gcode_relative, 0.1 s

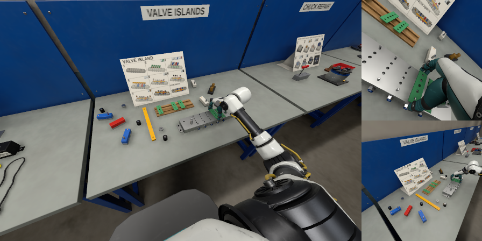R 496 -448 47, 1 0 -100, 100 -1 1, 80, tips 15 -1 125, 24 94 126, 6 94 125, -10 43 55, -22 42 51. Base. Head -23 46. Camera 88 -37 571, 61 -27 -74, -39 -92 1

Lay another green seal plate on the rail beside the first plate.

G91 G1 X0.1 Y0.1 Z-1.1 A0.0 B0.0 C0.0 S65.7
M100 (thumb) 0.3 -2.3 -0.9
M100 (index) 0.1 1.0 -0.2
M100 (middle) 0.0 1.7 0.1
